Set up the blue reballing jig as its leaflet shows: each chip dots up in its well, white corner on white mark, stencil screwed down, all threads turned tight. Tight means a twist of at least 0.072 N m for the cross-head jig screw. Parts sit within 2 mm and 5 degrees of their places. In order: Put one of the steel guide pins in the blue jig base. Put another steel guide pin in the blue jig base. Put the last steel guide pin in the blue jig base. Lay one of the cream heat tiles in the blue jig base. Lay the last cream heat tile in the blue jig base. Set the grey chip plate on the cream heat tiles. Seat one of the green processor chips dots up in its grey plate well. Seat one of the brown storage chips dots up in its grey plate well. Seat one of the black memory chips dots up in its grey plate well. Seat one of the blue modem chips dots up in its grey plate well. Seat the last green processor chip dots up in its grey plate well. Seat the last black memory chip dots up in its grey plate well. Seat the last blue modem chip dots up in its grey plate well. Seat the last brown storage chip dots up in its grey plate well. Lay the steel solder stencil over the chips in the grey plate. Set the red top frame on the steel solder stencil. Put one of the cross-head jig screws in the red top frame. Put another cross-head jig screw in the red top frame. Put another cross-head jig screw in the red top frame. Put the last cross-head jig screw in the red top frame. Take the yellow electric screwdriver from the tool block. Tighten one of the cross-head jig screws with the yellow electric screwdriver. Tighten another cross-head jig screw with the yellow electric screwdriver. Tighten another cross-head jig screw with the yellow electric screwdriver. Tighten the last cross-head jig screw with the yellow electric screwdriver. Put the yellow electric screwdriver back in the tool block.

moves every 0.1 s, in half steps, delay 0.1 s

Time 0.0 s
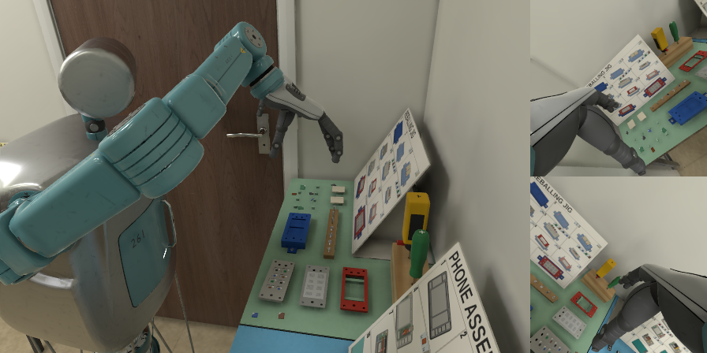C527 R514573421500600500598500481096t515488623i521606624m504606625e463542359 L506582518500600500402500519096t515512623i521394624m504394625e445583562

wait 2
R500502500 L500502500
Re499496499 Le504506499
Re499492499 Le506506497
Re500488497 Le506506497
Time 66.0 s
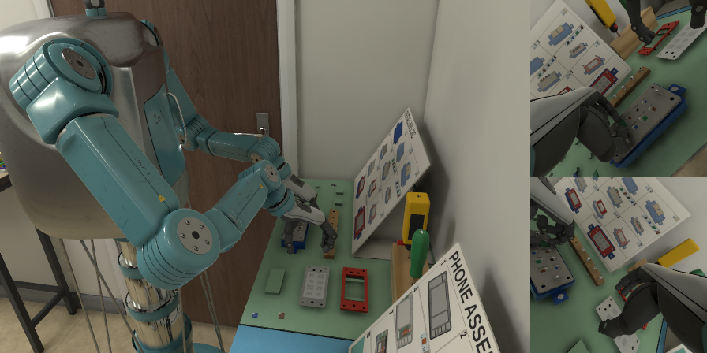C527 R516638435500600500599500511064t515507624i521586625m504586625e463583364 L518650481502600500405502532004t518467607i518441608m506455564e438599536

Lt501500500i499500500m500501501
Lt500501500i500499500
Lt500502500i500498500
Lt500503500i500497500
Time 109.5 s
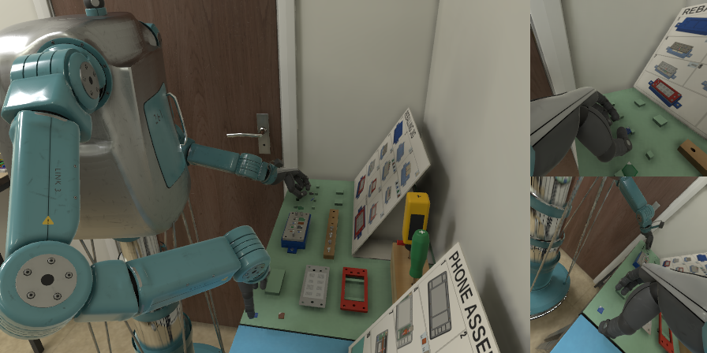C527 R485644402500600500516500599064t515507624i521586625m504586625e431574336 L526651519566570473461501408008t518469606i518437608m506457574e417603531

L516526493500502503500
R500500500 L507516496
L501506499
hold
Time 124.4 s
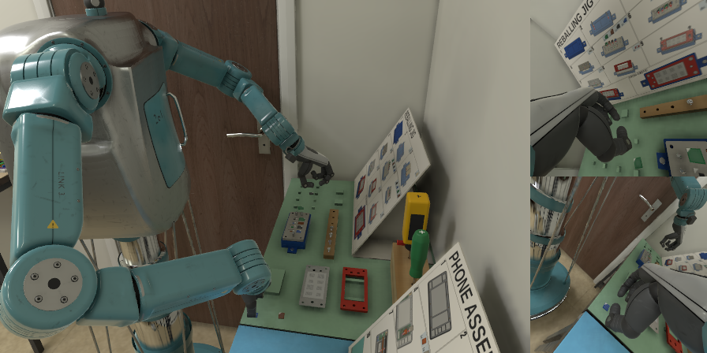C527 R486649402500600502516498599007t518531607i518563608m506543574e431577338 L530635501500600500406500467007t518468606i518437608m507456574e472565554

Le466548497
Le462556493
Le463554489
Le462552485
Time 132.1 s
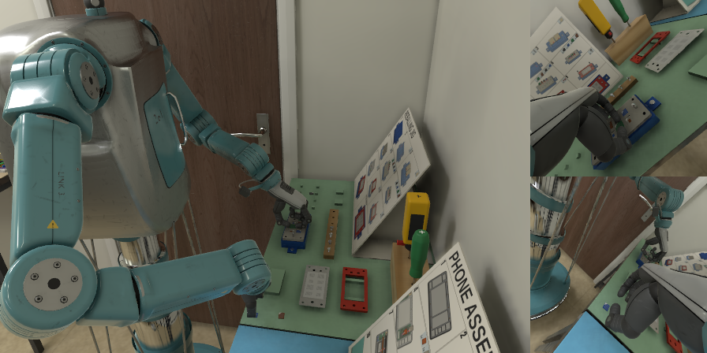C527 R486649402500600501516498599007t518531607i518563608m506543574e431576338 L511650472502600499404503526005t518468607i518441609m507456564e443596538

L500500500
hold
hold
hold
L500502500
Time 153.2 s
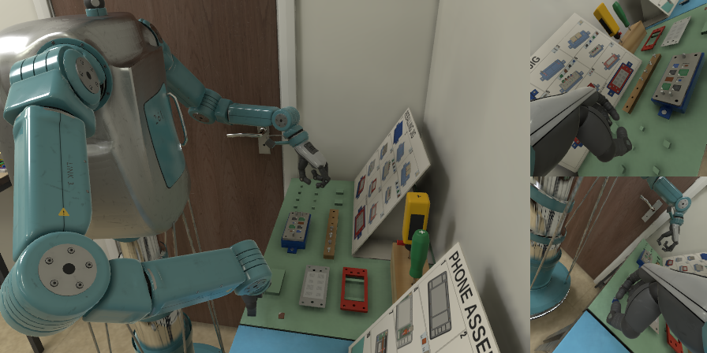C527 R486650402500600501515499599001t518534606i519557608m506544565e437570334 L529639509500600500421500562008t518469606i518436608m506457574e447585557

Re524476493
hold
hold
Rt499503499i500496497m500501499
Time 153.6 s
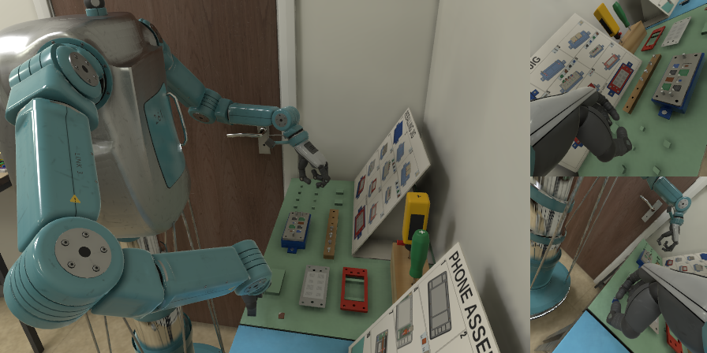C527 R486650402500600501515498599001t518534606i519557608m506544565e442565333 L529639509500600500421500562008t518469606i518436608m506457574e447585557

R500500500
hold
hold
Re510490499
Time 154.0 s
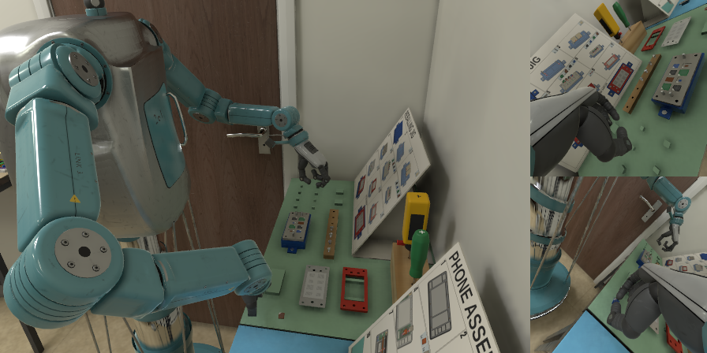C527 R486650402500600502515498599002t517534607i519556607m506544564e442565333 L529639509501600500421500562008t518469606i518436608m506457574e447585557

Re523480497
Re528474497
Re527474498
Re528474500
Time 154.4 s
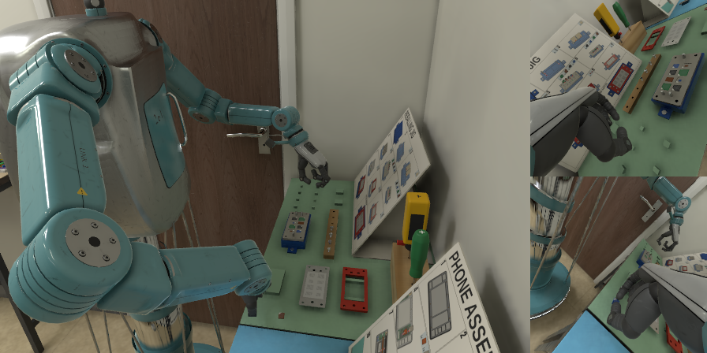C527 R486650402500600501515499599002t517534607i519556607m506544564e445562333 L529639509500600500421500562008t518469606i518436608m506457574e447585557

Re528474500
Re528476503
Rt501504498i501497499e527476504
Re528476505
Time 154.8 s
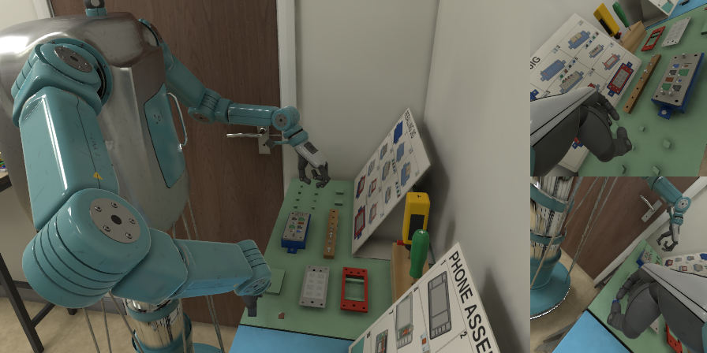C527 R486650402500600501515499599002t517534607i519556607m506544564e451557333 L529639509500600500421500562008t518469606i518436608m506457574e447585557

Re530476507
Re531476508
Re530476510
Re528478511
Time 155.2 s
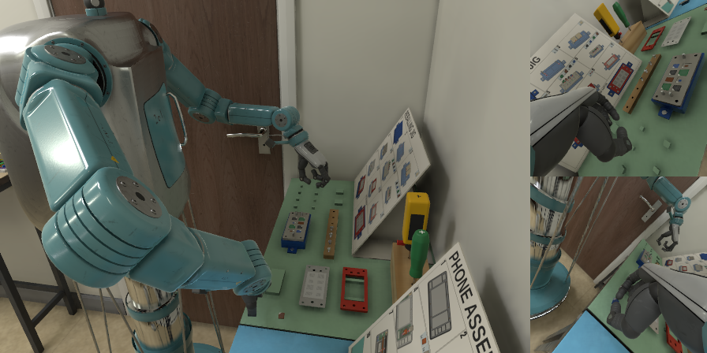C527 R486650402500600501515498599002t518534607i519556607m506544564e457552334 L529639509500600500421500562008t518469606i518436608m506457574e447585557

R501488504500502500500
R504474510500506500500
R506474514499510501500e520470506
R507484521499514501500e520484511
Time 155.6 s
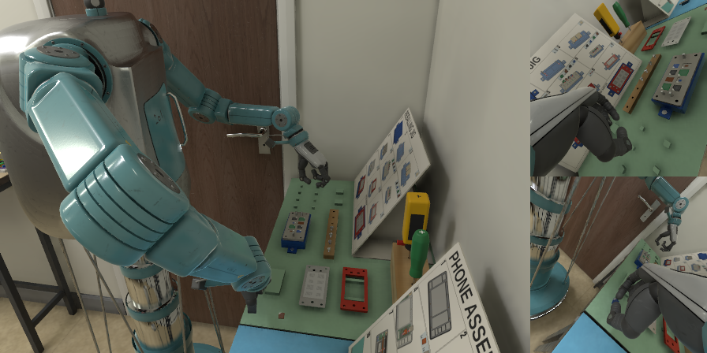C527 R486647403501600502517498599002t518534607i519556607m506544564e462546335 L529639509501600500421500562008t518469606i518436608m506457574e447585557

R503494528501514501500e501510504
R504496527503514500500
R507496521500516500500
R509496520499516499500
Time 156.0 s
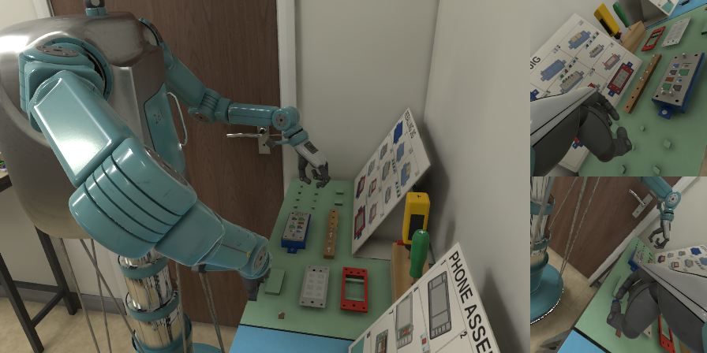C527 R487645408500600502526498596002t518534607i519556607m506544564e463547336 L529639509501600500421500562008t518469606i518436608m506457574e447585557

R509498523499516499500
R511498528500518500500
R517500554500534500500
R524500578500550500500
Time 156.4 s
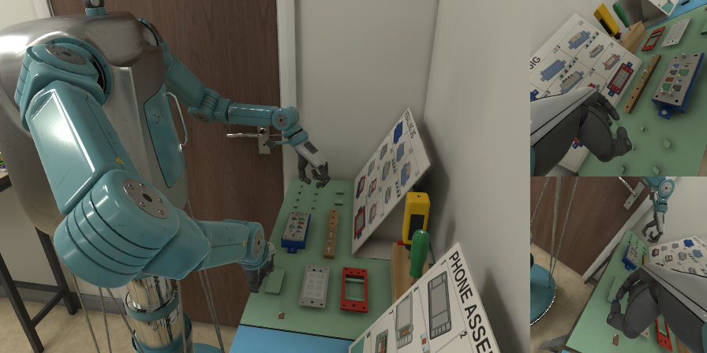C527 R489644413500600501538499592002t518534607i519556607m506544564e458555336 L529639509500600500421500562008t518469606i518436608m506457574e447585557

R530500595500562497500t501505497i500497499e493598558
R536500603500568497500
R537498610500572497500
R537498610500572497500
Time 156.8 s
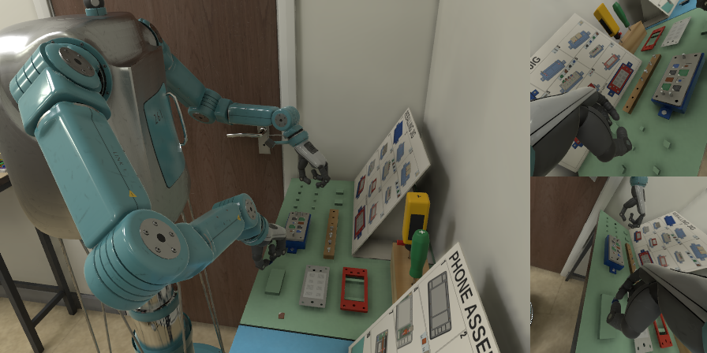C527 R496644431501600501572499569002t518534606i519557608m506544564e457574347 L529639509500600500421500562008t518469606i518436608m506457574e447585557

R535500610500570497500e509580644
R533500612500570497500e509562658
R533500612499570499500e515538670
R533500612500570500500e511516677
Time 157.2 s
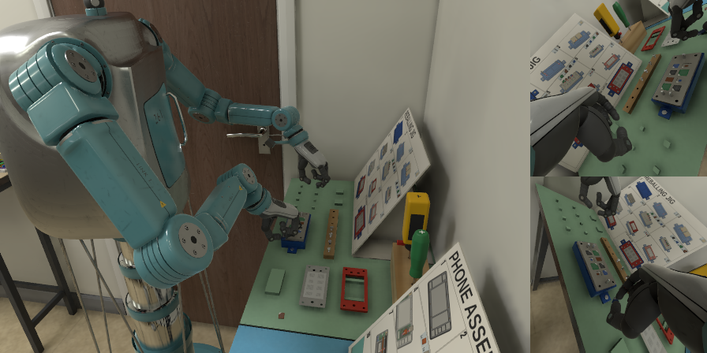C527 R504644454502600500597498524002t518534606i519557608m506544564e459591376 L529639509501600500421500562008t518469606i518436608m506457574e447585557

R529502599499560499500e507496661
R522508580499548499500e509478633
R514518551499530499500e515472585
R506528523e516478538
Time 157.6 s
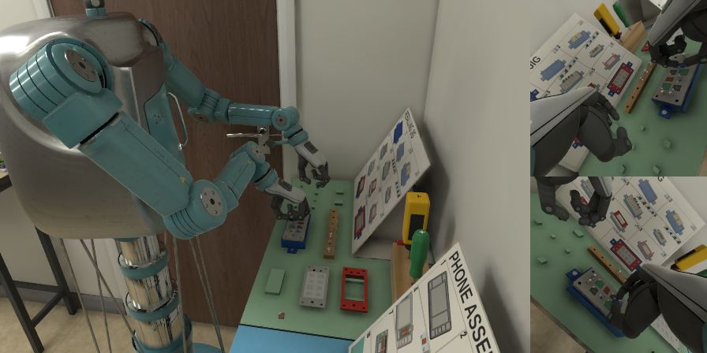C527 R510645474501600499598499479001t518534606i519557608m506544564e461591409 L529639509500600500421500562008t518469606i518436608m506457574e447585557

R501524504501502499500e510490510
R500512500e503498500
Re501500499
hold
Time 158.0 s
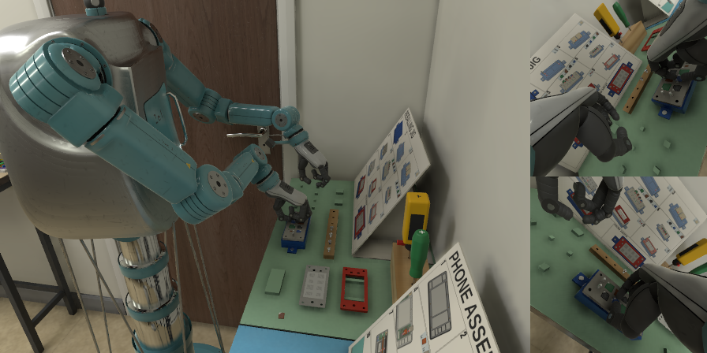C527 R511650476502600500596498474002t518534606i519557608m506544564e463588414 L529639509501600500421500562008t518469606i518436608m506457574e447585557

hold
hold
R499502501e507494501
R499504501e511492503
R500506500e510492501
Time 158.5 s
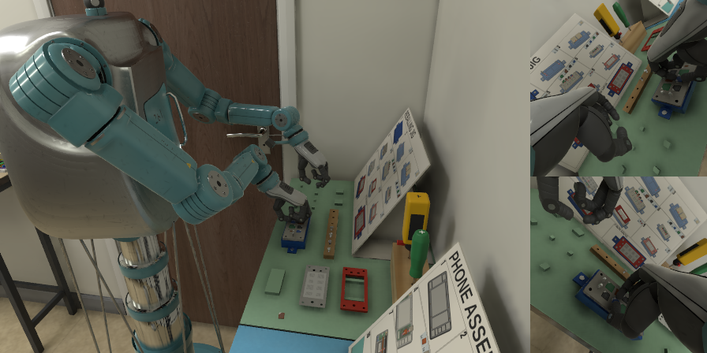C527 R511650476502600500597498474002t518534606i519557608m506544564e464588414 L529639509501600500421500562008t518469606i518436608m506457574e447585557

Rt500504499i501496498e506496500
hold
hold
Rt500503499 L500488500
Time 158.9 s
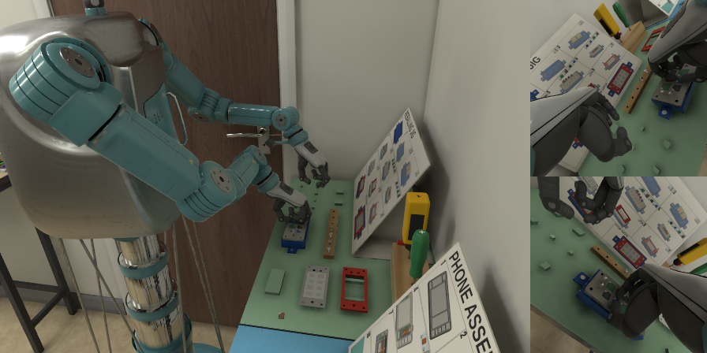C527 R511650477502600500597498474002t518534607i519557608m506544564e465587414 L529639509501600500421500562008t518469606i518436608m506457574e447585557

Rt500501499i500499499 L500476503500496500500
Rt500499500i500501500 L500478514500486500500
R500500500t500498500i500502500 L499490527500472500500
R500488500t500497500i500503500e511494497 L497498540500454500500
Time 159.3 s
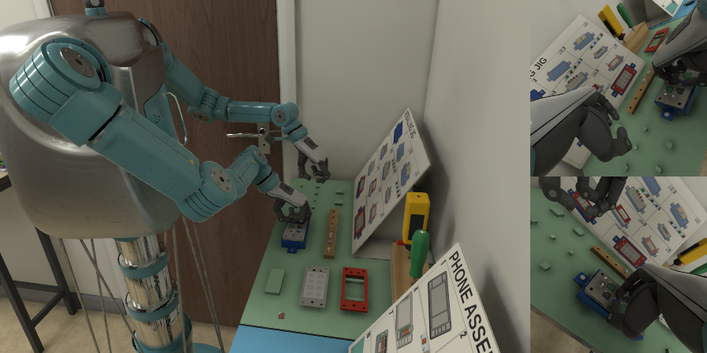C527 R511650477502600500597498474002t518534606i519557608m506544564e465587414 L529635510501600500419500558008t518469606i518436608m506457574e446585558

R500474500t500497501i499503500e523486494 L497500551500442500500
R500464500t500499500i499504500m500499504e521484493 L495500557500438500500
R500462500m500499507e516488493 L496500555500440500500
R500474500m500499507 L497502542500450500500
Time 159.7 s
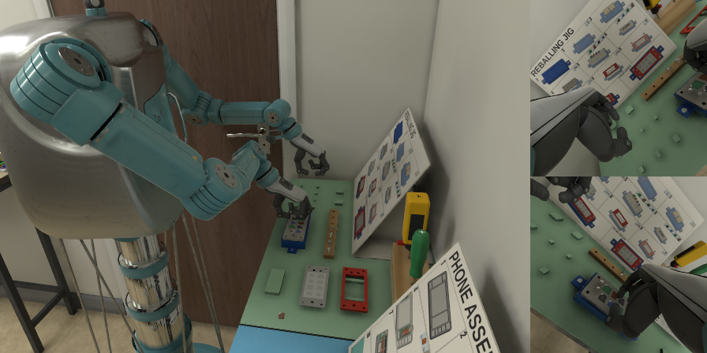C527 R511646476502600500597498474007t518531607i518560608m506544565e469585413 L528635520500600500403500524008t518469606i518436608m506457574e440588559

Rm500500505 L499502530500466500500
Rm500500503 L499500516500482500500
Rm500500502
Rt499500500
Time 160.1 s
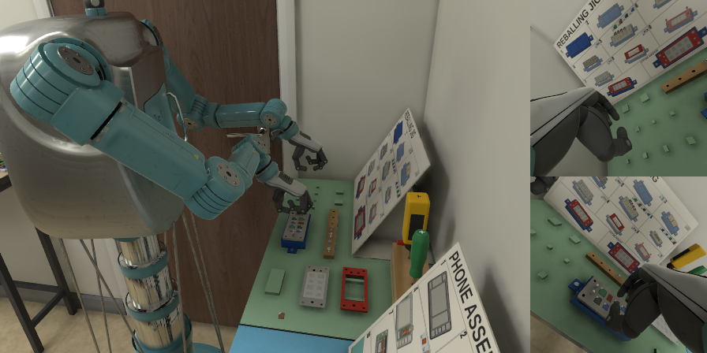C527 R511643476502600500597498474007t518531607i518562608m506543573e470584412 L528635527500600499400500497008t518469606i518436608m506457574e437590556

hold
hold
R498500482500490500500t500497500i499504500 L501502490503512500500
R496500462500480500500 L503506477503526500500
R493502434500466500500 L504508459500544500500
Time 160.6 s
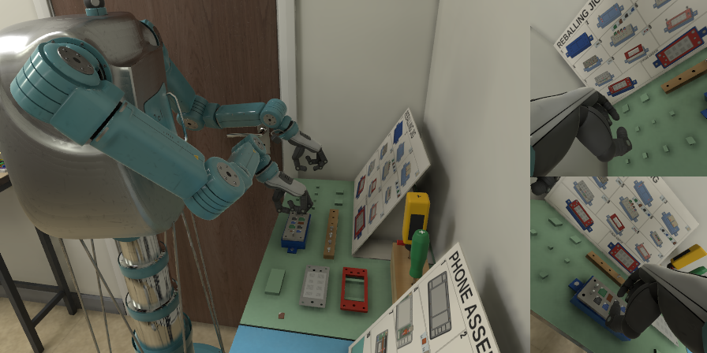C527 R511643475502600500597498477008t517530606i518563608m506543574e470584410 L528635527500600500400500500008t518469606i518436608m506457574e437590556

R488502412500456500500 L503510446499558501500
R487502400499450501500e510478356 L502512441500566500500
R487500397499448501500e505462356 L503512443500564500500
R485502395500446500500e494454359 L503510455500550500500
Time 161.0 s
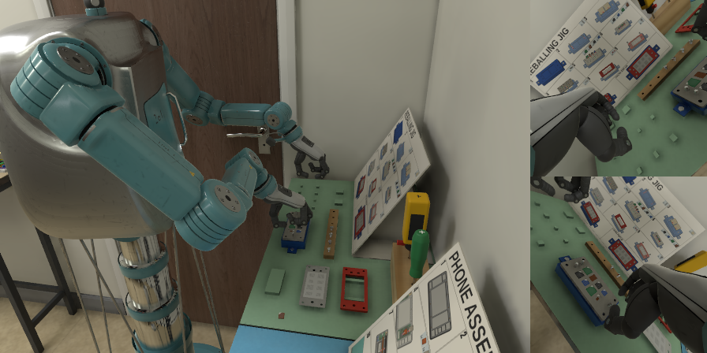C527 R508643458502600500600498506012t518528606i517566608m506543574e472583385 L528637516500600501407500538008t518469606i518436608m506457574e442587558

R485502395501446501500e484444366 L503506469497536500500
R485502395500448503500e478436377 L503502483497520500500
R485500395500448503500e473430391 L500500494
R485500395500446500500e470424403
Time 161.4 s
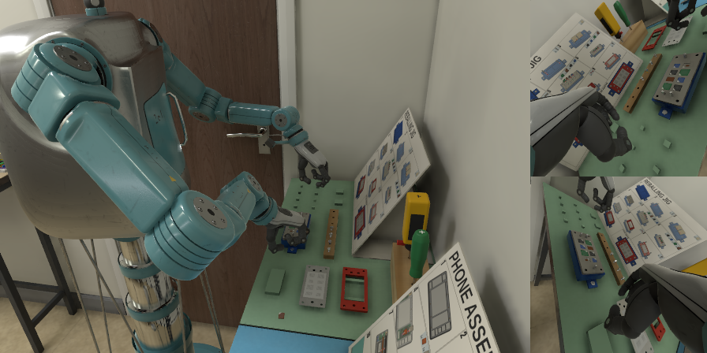C527 R505643436502600500590498544012t518528606i517566608m506543574e469572357 L529639509501600500421500562008t518469606i518436608m506457574e447584558

R488500395500446500500
R488504395500446503500
R488504398500448503500
R491510415501458501500
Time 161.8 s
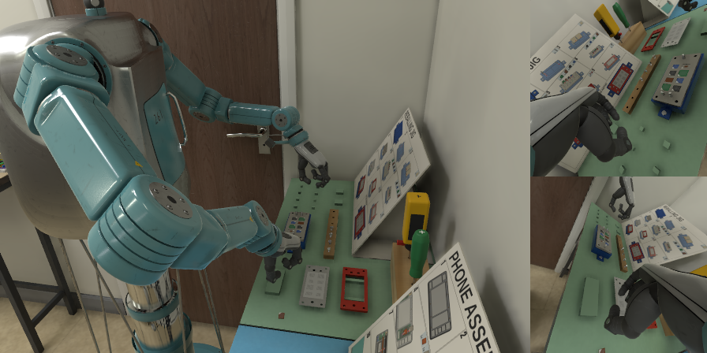C527 R501643415501600501566499575012t518528606i517566608m506543574e463556339 L529639509500600500422500562008t518469606i518436608m506457574e447585558

R495518436500470500500
R500528463500484500500
R501532487499494501500
R500524497
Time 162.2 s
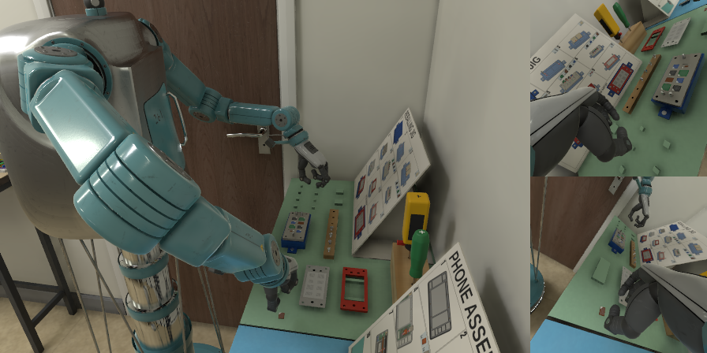C527 R500647401502600502547498588012t518528606i517566608m506543574e465545337 L529639509500600500422500562008t518469606i518436608m506457574e447585558

hold
hold
hold
R500518500
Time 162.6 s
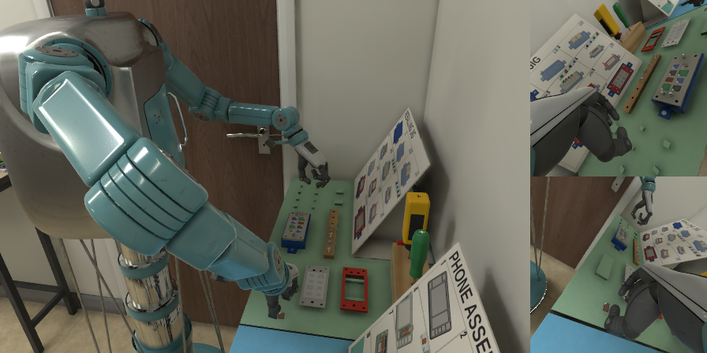C527 R500650401501600501547499588012t518528606i517566608m506543574e466547339 L529639509500600500422500562008t518469606i518436608m506457574e447585558

R499534499500498500500
R497540497
R499534499
R500520500
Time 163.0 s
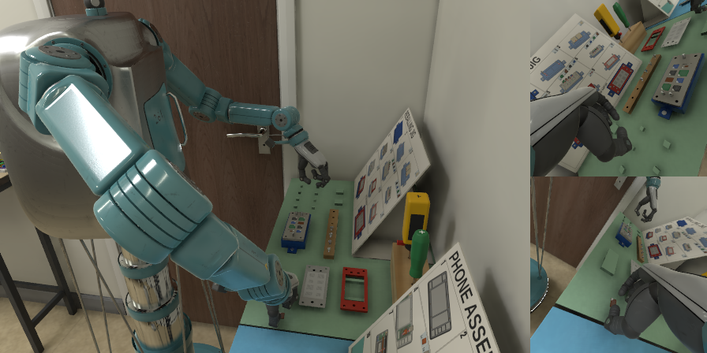C527 R499656400500600501546499589012t518528606i517566608m506543574e467551340 L529639509500600500422500562008t518469606i518436608m506457574e447585558

hold
hold
Rt500503500i500497500
Rt500505500i501495500
hold
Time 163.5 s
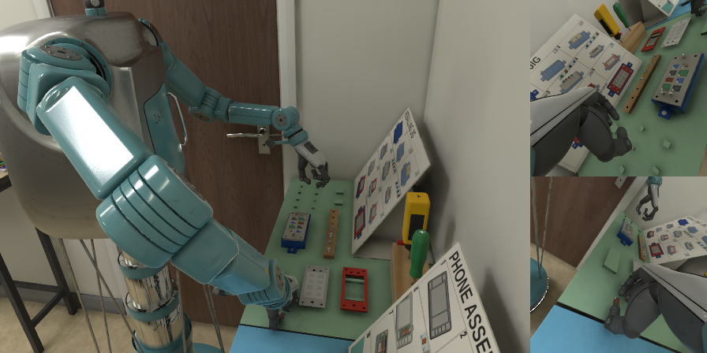C527 R499657400501600501546498589010t518529606i518565608m506543574e467553341 L529639509500600500422500562008t518469606i518436608m506457574e447585558

Ri501495500
Ri500495500
Rt500502500
Rt500498500i500499500
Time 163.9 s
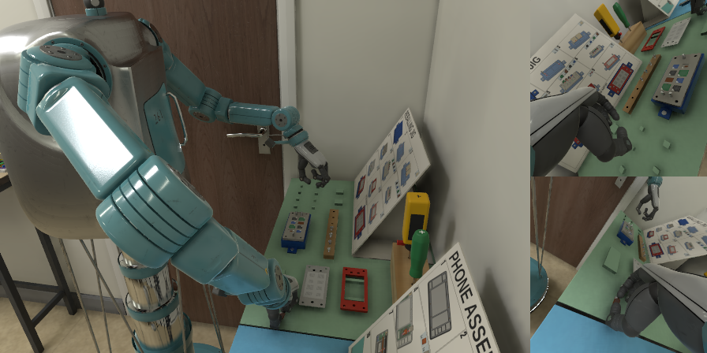C527 R499657400501600501546499589004t517532607i518559608m506543574e467553341 L529639509500600500422500562008t518469606i518436608m506457574e447585558

Rt500501499i500498499m500500499
R501500499t500502498m500500497
R501488499t501504499i501497499m500500497
R500474500i501496499m500500497
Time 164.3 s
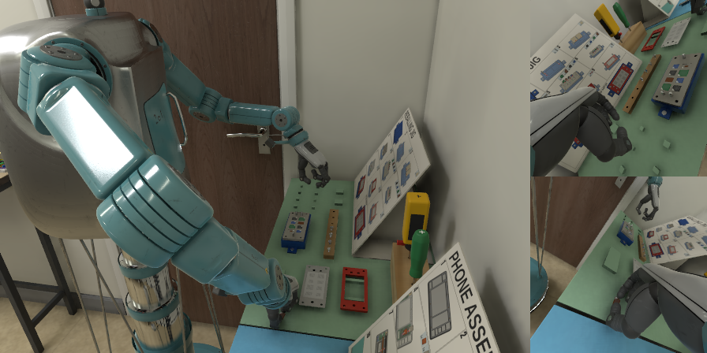C527 R499657400501600501546499589004t518532606i518559608m507543572e467553341 L529639509500600500422500562008t518469606i518436608m506457574e447585558

R499464501t500503499m500500497
R500462500t500504498m500500497
R500476500i500496498m500500497
R500492500
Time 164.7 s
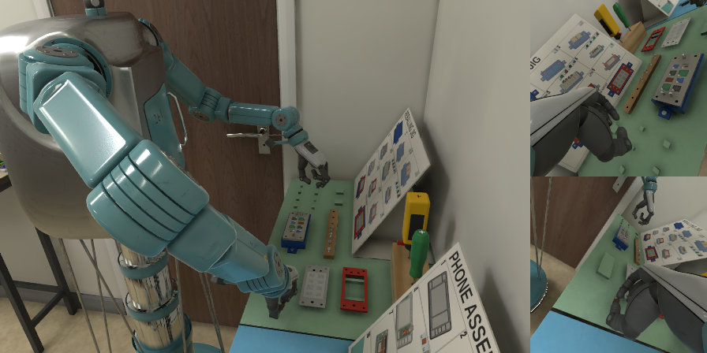C527 R500650400501600501546499589004t518533607i519559608m507543568e466547339 L529639509500600500422500562008t518469606i518436608m506457574e447585558

Rm500501498
hold
hold
R500482506500504500500
R502468518500510500500
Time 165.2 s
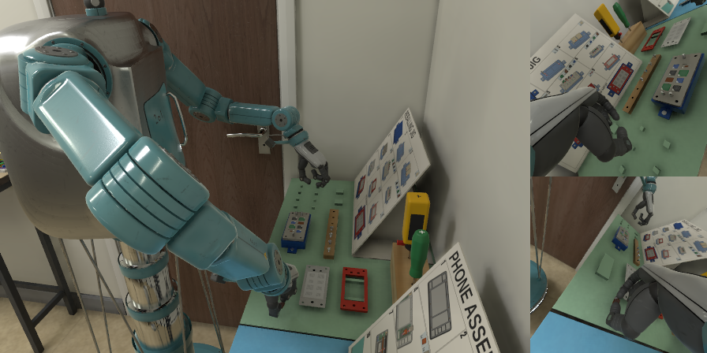C527 R499650400501600501546499589004t518533607i518559608m507544566e467547339 L529639509500600500422500562008t518469606i518436608m506457574e447585558

R504472544500524500500e477526492
R507486569500538500500e475562503
R513492589500552500500
R515496602499562499500
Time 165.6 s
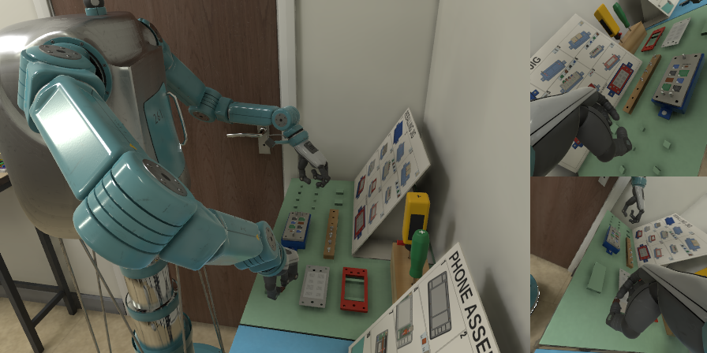C527 R500645409500600501560499580004t518533607i518559608m507544566e463552338 L529639509500600500422500562008t518469606i518436608m506457574e447584558

R516498612500566497500
R515500616501566496500
R515500616500566497500e526588621
R515500616500568497500e526576641
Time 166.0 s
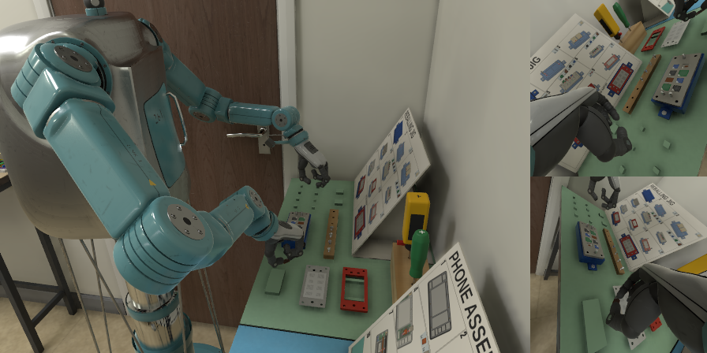C527 R504644431501600500589499545004t518533607i518559608m507544566e464572352 L529639509500600500422500562008t518469606i518436608m506457574e447585558

R515500616500568497500e516566657
R513502617500566500500e504552667
R510504603500558500500e495534656
R508508586499548499500e489516633
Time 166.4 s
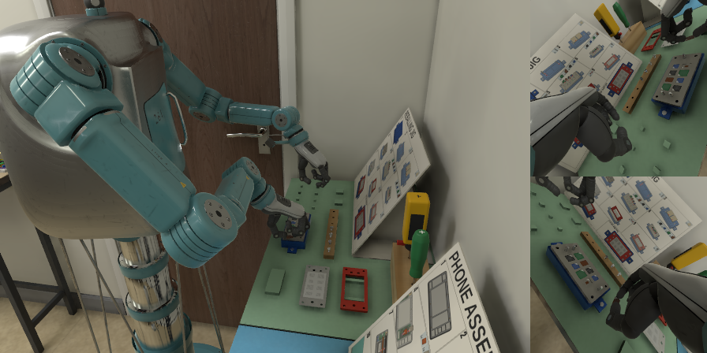C527 R508644455501600500600499498004t518533607i518559608m507544566e468586384 L529639509500600500422500562008t518469606i518436608m506457574e447585558

R503520554499530499500
R502530524
R500526503
hold
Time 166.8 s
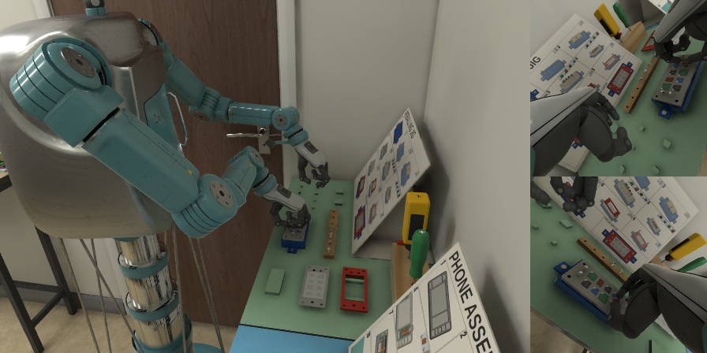C527 R509648467501600499597498474004t518533607i518559608m507544566e466589403 L529639509500600500422500562008t518469606i518436608m506457574e447585558

R500502500
hold
hold
R500502500t499503498i501495497m500500499
hold
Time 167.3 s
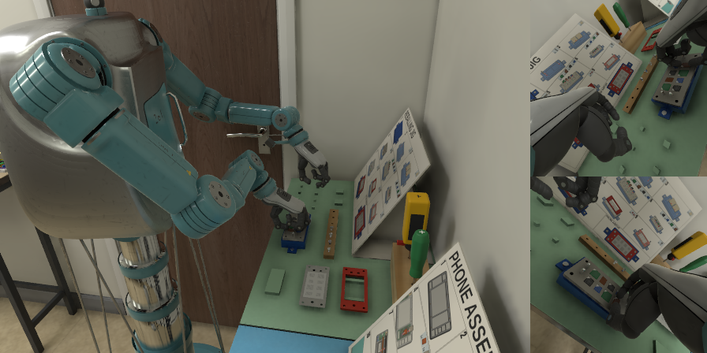C527 R509650467502600499597498475004t518533607i518559608m507544566e466589403 L529639509500600500422500562008t518469606i518436608m506457574e447585558

R500504500
R500504500
hold
hold
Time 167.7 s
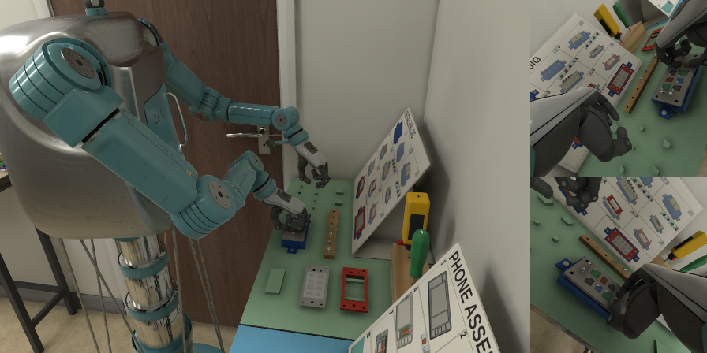C527 R509650467502600499597498475004t517533607i518559608m507544565e465589404 L529639509500600500422500562008t518469606i518436608m506457574e447585558

Rt500502499i501497499
R500502500500502500500t500500501i500499500
Rt500499500i500501500
Rt500498500i499502500
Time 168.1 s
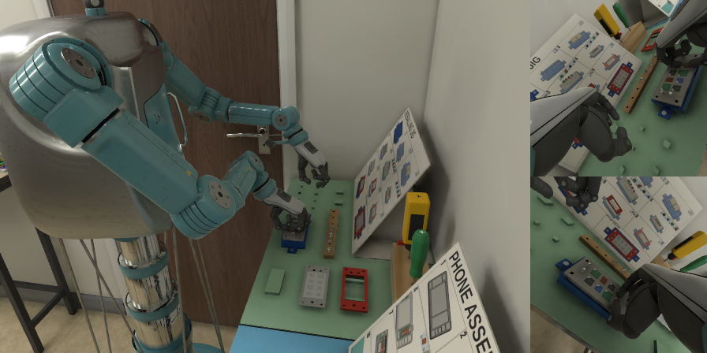C527 R509650467502600499597498474004t517532607i518559608m507544565e465589404 L529639509500600500422500562008t518469606i518436608m506457574e447585558

Rt500497500i499503500
Rt500496500i499504500
Rt500496501i500504500
hold
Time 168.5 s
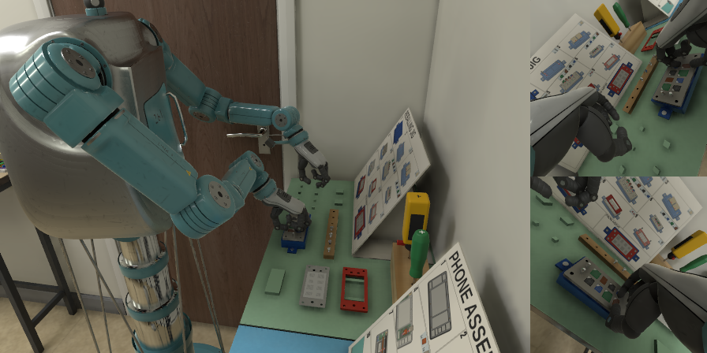C527 R509650467502600499597498474008t517530606i518562608m507544565e465589404 L529639509500600500422500562008t518469606i518436608m506457574e447585558

R500496500t500498501i500502501
R500488500
R500474500m500500501
R500460500t500502499i500500499m500499505
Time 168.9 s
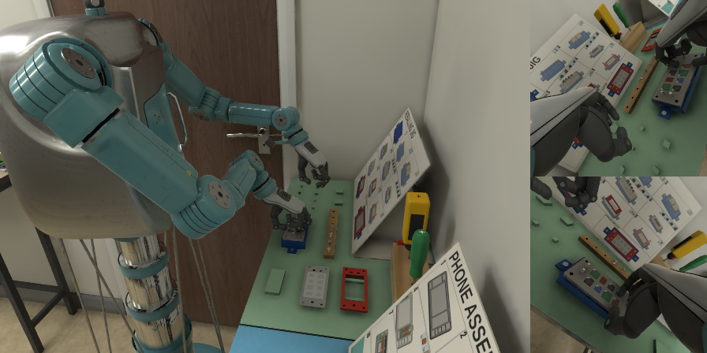C527 R509649467502600499597498474012t517527607i518565608m507544565e466589404 L529639509500600500422500562008t518469606i518436608m506457574e447585558

R500456500m500500506
R500462500m500500506
R500474500m500500505
R500488500
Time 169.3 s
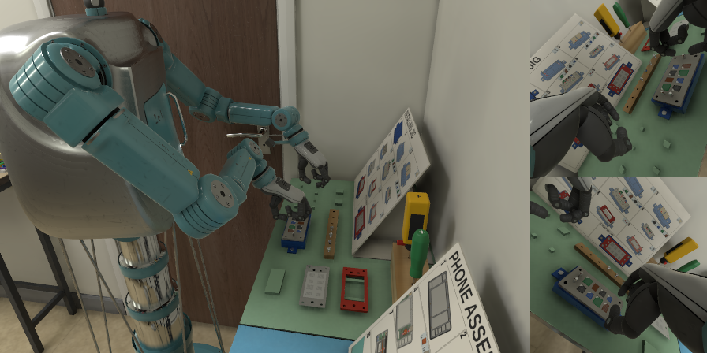C527 R509641467502600500597498474010t517529606i518565607m507544571e467588402 L529639509500600500422500562008t518469606i518436608m506457574e447585558

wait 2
Ri500500501
Rt501497504i499504506m499500504
Rt501487514i499516515m499503520
Rt500474518i501531516m498523542
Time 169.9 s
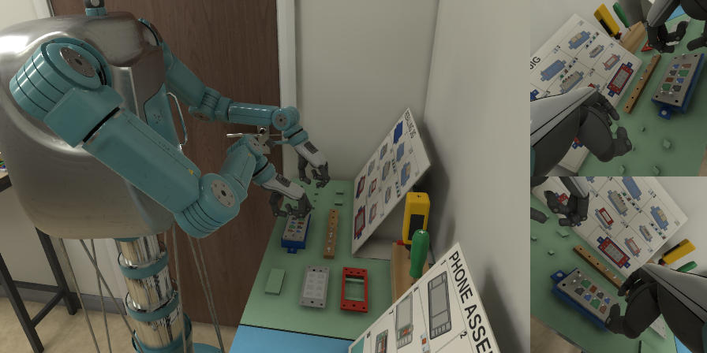C527 R509640467502600499596498474011t517529607i518566610m506543575e468588402 L529639509500600500422500562008t518469606i518436608m506457574e447585558

Rt500469512i503534508m498555544
Rt499472503i504522501m499552528
Rt497484499m500537508
Rm500517500
